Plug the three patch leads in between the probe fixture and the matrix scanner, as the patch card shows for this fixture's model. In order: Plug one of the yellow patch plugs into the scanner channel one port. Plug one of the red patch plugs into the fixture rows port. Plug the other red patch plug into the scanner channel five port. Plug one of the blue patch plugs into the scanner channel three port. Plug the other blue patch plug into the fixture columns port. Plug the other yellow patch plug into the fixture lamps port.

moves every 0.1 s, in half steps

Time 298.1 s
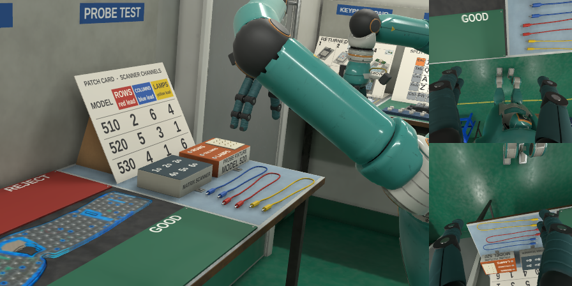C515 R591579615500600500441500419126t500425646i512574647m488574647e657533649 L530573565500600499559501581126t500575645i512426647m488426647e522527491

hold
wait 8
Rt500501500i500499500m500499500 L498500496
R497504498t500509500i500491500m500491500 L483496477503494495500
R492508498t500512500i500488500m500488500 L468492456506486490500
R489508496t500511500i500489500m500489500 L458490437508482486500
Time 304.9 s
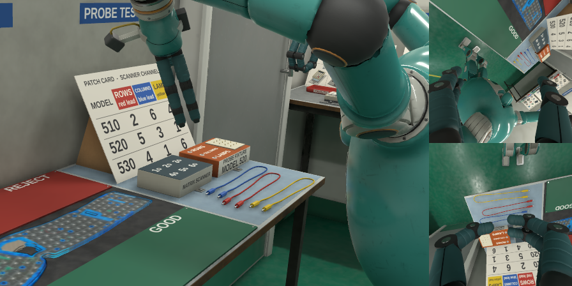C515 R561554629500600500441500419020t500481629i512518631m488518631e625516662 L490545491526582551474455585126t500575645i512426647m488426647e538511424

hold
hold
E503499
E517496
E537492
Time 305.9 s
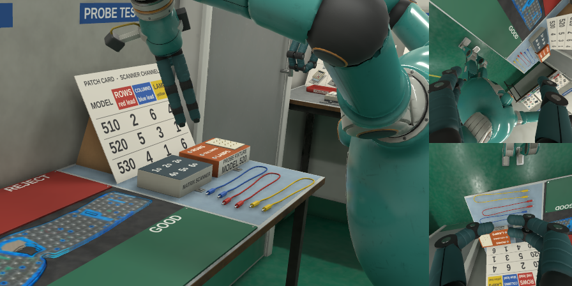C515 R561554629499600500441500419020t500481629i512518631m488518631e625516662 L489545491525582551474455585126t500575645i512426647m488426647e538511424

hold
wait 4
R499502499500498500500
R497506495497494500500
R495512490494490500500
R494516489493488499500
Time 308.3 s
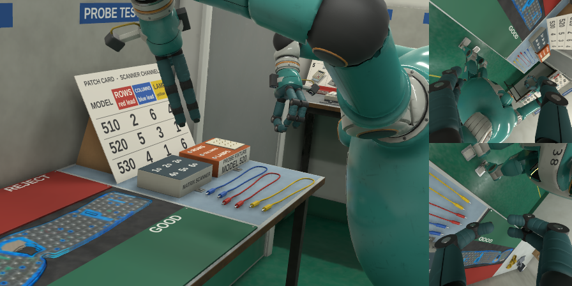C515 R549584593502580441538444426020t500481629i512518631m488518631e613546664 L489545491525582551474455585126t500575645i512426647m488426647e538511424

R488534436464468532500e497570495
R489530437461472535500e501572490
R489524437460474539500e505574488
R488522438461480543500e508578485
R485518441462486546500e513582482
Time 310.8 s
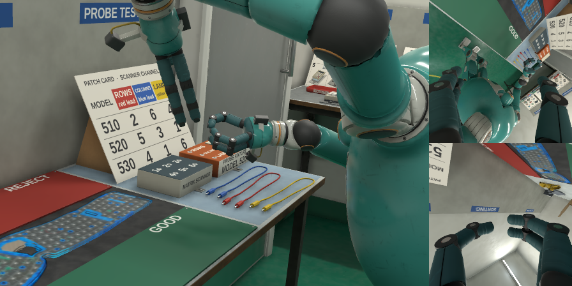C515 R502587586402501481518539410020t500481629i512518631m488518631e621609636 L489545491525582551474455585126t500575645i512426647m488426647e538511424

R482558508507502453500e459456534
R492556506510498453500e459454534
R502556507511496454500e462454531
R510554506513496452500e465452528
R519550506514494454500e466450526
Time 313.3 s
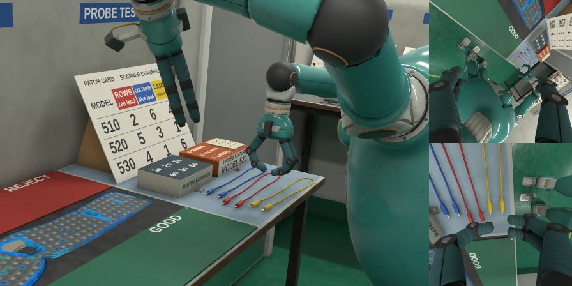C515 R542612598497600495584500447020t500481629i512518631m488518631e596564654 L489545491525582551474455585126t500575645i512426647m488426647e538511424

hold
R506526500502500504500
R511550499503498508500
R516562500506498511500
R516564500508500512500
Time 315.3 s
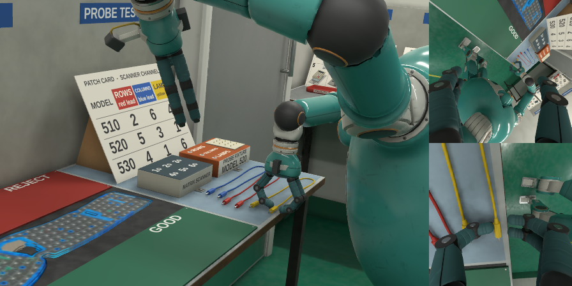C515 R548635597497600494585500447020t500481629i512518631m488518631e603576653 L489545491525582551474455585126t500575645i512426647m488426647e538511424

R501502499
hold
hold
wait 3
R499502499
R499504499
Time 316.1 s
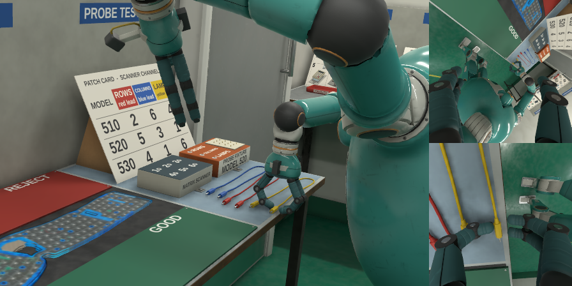C515 R548636596497600494585500447020t500481629i512518631m488518631e603577653 L489545491525582551474455585126t500575645i512426647m488426647e538511424

R499504499
hold
hold
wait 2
Rt500505500i500495500m500495500
hold
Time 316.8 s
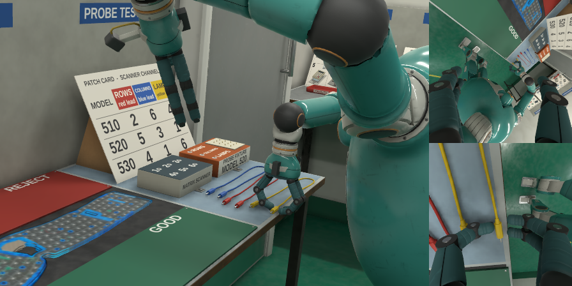C515 R548636596497600494585500447016t500483629i512516631m488516631e603577653 L489545491525582551474455585126t500575645i512426647m488426647e538511424

Ri500495500m500495500
Rt500503500i500500499m500495500
Rt500503500i500500499m500495500
Rt500498500i500498499m500499500
Rt500501498i500495498m500498498
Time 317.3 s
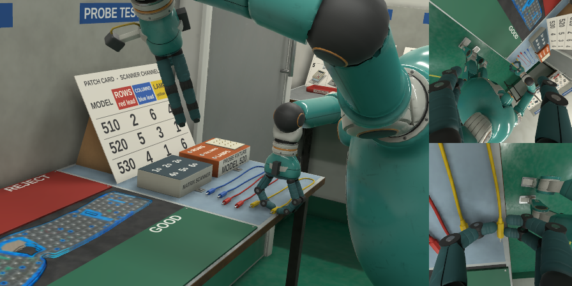C515 R548636596497600494585500447011t500486630i512516631m488512631e603577653 L489545491525582551474455585126t500575645i512426647m488426647e538511424

Rt500505496i500492497m500496496
Ri500494498m500496497
Rt500505497i500495498m500495498
R500484500500502500500t500505497m500495498
R500454500499504501500t500506497i500495498m500494498
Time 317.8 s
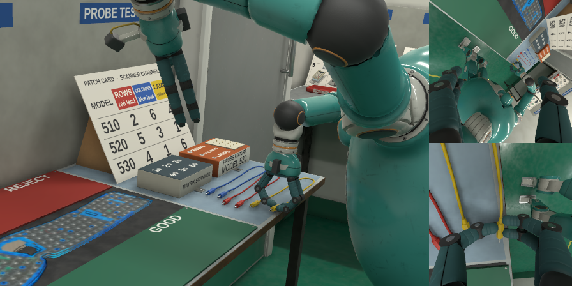C515 R548633596497600494584500446006t500488628i512510629m488510629e603576653 L489545491525582551474455585126t500575645i512426647m488426647e538511424

R500422500498516506500t500507497i500495498m500494498
R500394500495534509500i500495498m500493497
R496378499492550515500t500508496i500495498
R493376499491558516500i500494498
R491378498490562518500m500492497
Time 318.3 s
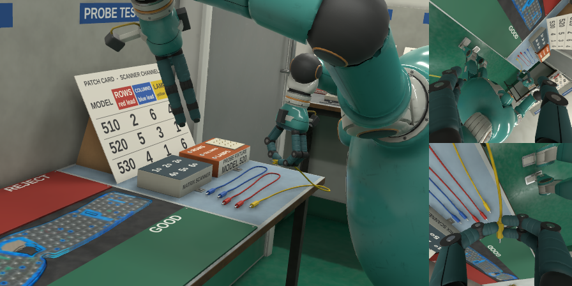C515 R547602596481598492556504417005t500488629i512509630m488510630e603565657 L489545491525582551474455585126t500575645i512426647m488426647e538511424

R487380497488566519500
R487384497483568519500
R490390496477568520500
R491396498473566519500
R491400498471564520500
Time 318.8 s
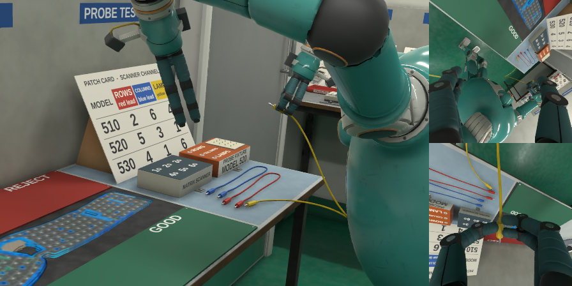C515 R544571595458591491496489401004t500488629i512509630m488510630e601551659 L489545491525582551474455585126t500575645i512426647m488426647e538511424

R491404498471564520500
R490406496466562520500
R490408496461560519500
R491408498459558519500
R491408498457556521500
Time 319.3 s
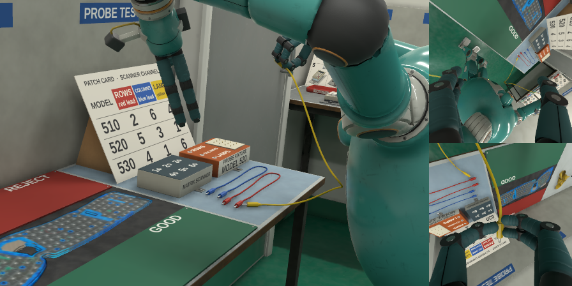C515 R541544594438578491450452428004t500488629i512509630m488510630e601539659 L489545491525582551474455585126t500575645i512426647m488426647e538511424

R491410498454556521500
R491410498453554520500
R491410498450548520500
R490412496446544522500
R488410495445546523500
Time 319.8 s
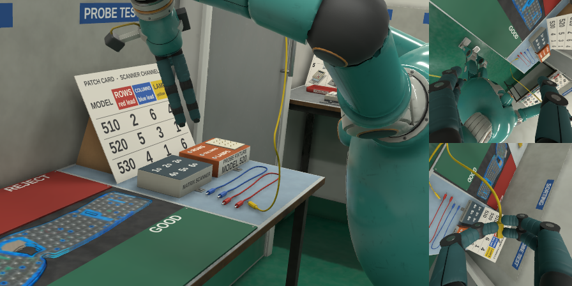C515 R539519593420560491441420488004t500488629i512509630m488510630e600529657 L489545491525582551474455585126t500575645i512426647m488426647e538511424

R487408491443544522500
R484408485442538520500
R479412476439534521500
R473414468438532522500
R463424451438530522500
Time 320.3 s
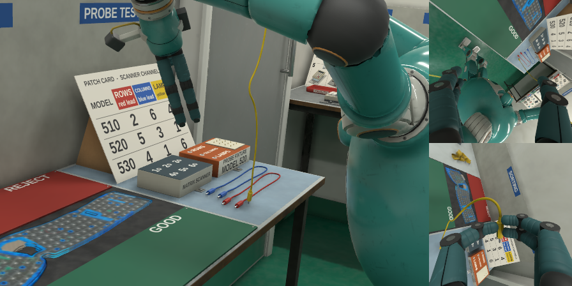C515 R533493586408539492463424553004t500488629i512509630m488510630e594519650 L489545492525582551474455585126t500575645i512426647m488426647e538511424

R452442433438530522500
R443466417435526522500
R438490405433518524500
R431520418435514522500
R426550448438512522500
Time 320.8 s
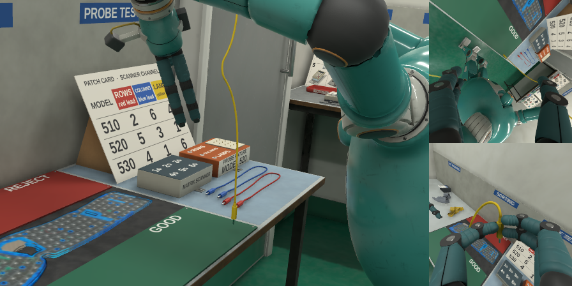C515 R515490564402516493488467593004t500488629i512509630m488510630e575519632 L489545491525582551474455585126t500575645i512426647m488426647e538511424

R433574494446510519500
R446588540453508517500e497626527
R454594566468506512500e525624547
R458594575486502506500e543610551
R459594570e551596548
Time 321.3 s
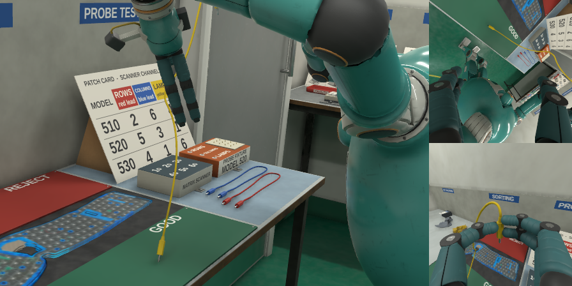C515 R500514578400504496495496600004t500488629i512509630m488510630e576550639 L489545492525582551474455585126t500575645i512426647m488426647e538511424

R459602568e555590541
R461602565e557584532
R464604562e557578524
R465608557e556574515
R468612551e554572508
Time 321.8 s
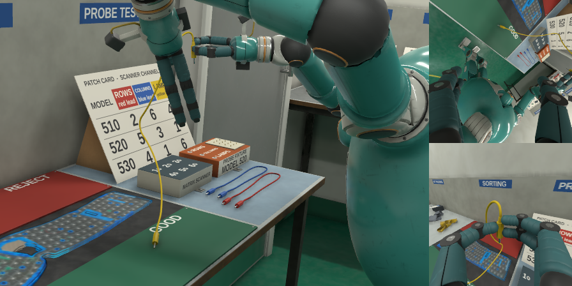C515 R490543594400504496495495600004t500488629i512509630m488510630e591573647 L489545491525582551474455585126t500575645i512426647m488426647e538511424

R470612548e550566501
R472614547499500499500e547564496
R472612547e542560489
R473616546e536556484
R473614546e531552480
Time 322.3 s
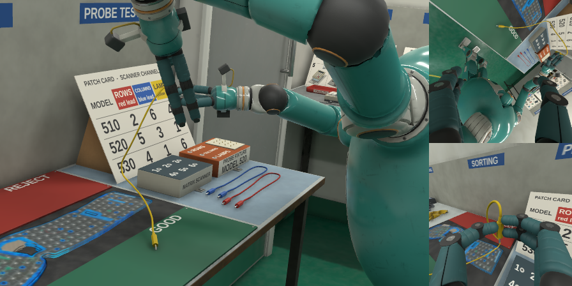C515 R481575608400505495495496600004t500488629i512509630m488509630e603590645 L489545491525582551474455585126t500575645i512426647m488426647e538511424

R470612548e523548475
R469610553e514544469
R466606556e502538467
R470594548
R481582531500500500500
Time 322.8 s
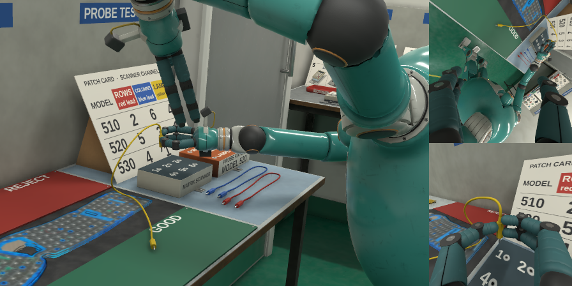C515 R473604621400505495495496600004t500488629i512509630m488509630e606601637 L489545492525582551474455585126t500575645i512426647m488426647e538511424

R491558516
R498534506
R499516501
R500508500
R500502500
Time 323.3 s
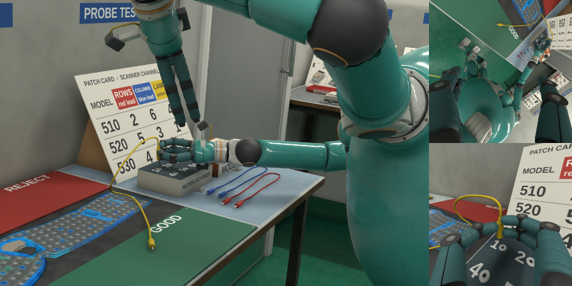C515 R472611623400505495495496600004t500488629i512509630m488510631e605605632 L489545491525582551474455585126t500575645i512426647m488426647e538511424

hold
hold
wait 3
R499502501
R500504503501500501500
R500506503503500503500
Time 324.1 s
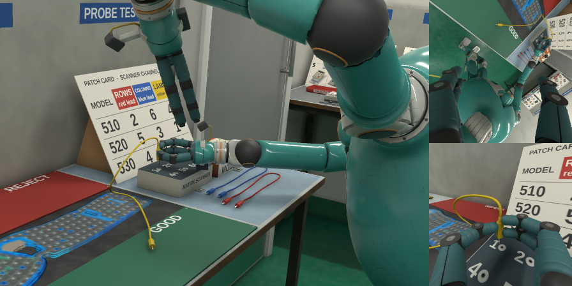C515 R472611623400504495495495600004t500488629i512509630m488510631e605606631 L489545491525582551474455585126t500575645i512426647m488426647e538511424

R502508504504500501500
R502510504504500501500
R500510503
R500510500501500501500
R500508500
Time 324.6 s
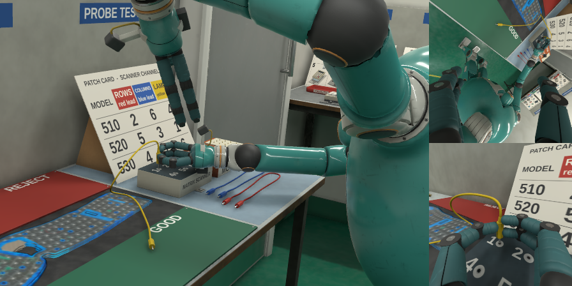C515 R472614624400503496495492600004t500488629i512509630m488510631e606607629 L489545491525582551474455585126t500575645i512426647m488426647e538511424

R501510501
R503508500
R503508500
R504508501
hold
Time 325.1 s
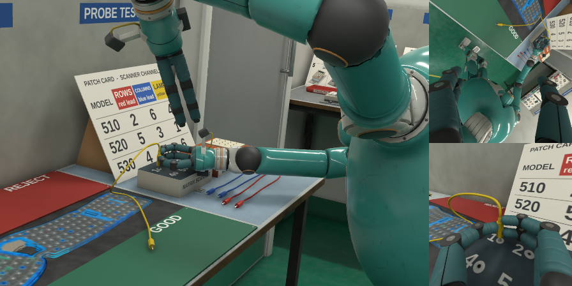C515 R473615624400502495495492600005t500488629i512509630m488510631e606608628 L489545491525582551474455585126t500575645i512426647m488426647e538511424

hold
hold
R501508501t500513492i500491496m500489494
R503512503t500514491i500490495m500488493
R503516503m500487493
R503520505i500490494
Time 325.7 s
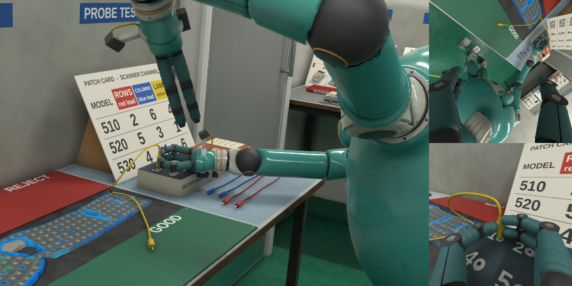C515 R473616624400502495495492600004t500488630i512509630m488510631e606609627 L490545491525582551474455585126t500575645i512426647m488426647e538511424

R503520505
R504522504
R506526505
R505530507
R506532508
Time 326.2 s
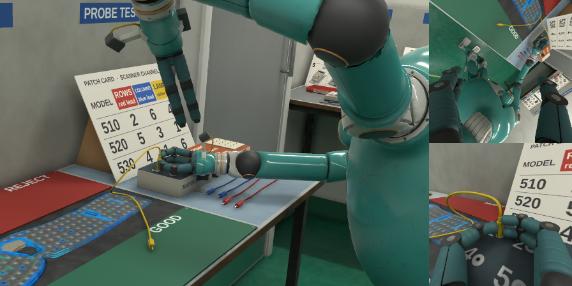C515 R473618624400502495495492600004t500488630i512509630m488509631e606610626 L490545491525582551474455585126t500575645i512426647m488426647e538511424

R506530508
R506534508
R508540509
R508544509
R497502503500500500500 L497502503
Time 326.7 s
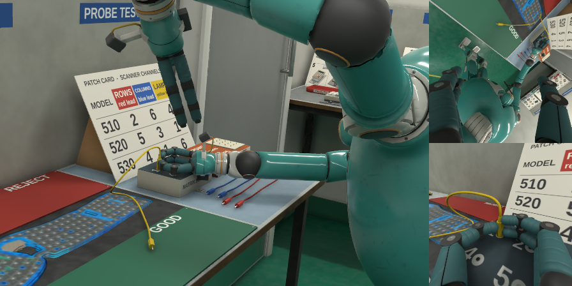C515 R473618624400502495495492600004t500488630i512509630m488509631e606610626 L490546491525582551474455585126t500575645i512426647m488426647e538511424

R500502503500500497500
hold
hold
hold
hold
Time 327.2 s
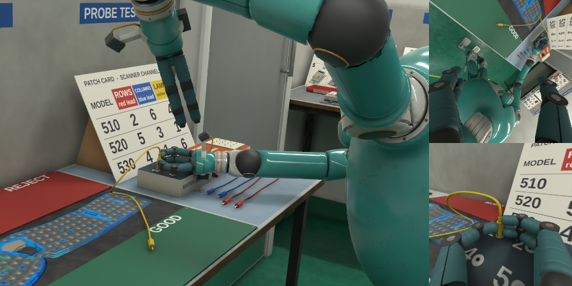C515 R473618624400503495494492600004t500488630i512509630m488509631e606609627 L490545491525582551474455585126t500575645i512426647m488426647e539511424

Rt500513491i500491495m500489493 L499500501
R501502501500502500500t500506496i500496498m500495497
Rt500499500i500501500m500501500
Rt500498500i500502500m500502500
Rt500497500i500503500m500503500
Rt500496500i500505500m500504500
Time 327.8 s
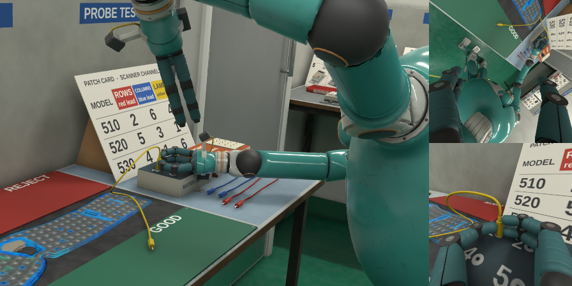C515 R473618624400503496495492600008t500486630i512510630m488511631e607609627 L490545491525582551474455585126t500575645i512426647m488426647e538511424

R500502500t500493499i500507500m500508499
Rt500495499m500506499
Rt500498500
hold
hold
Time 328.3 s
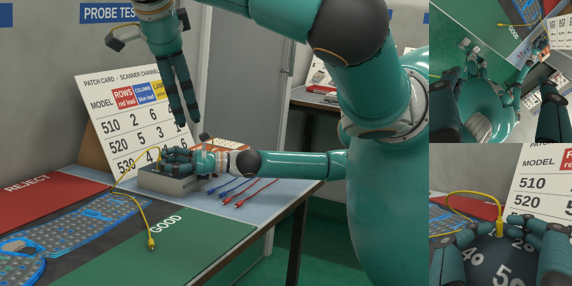C515 R473618624400503496495492600020t500481630i512517630m488518631e607609627 L489545491525582551474455585126t500575645i512426647m488426647e538511424

R508500500
R518500500i500501500
R528496501
R536488502
R534470501501502499500
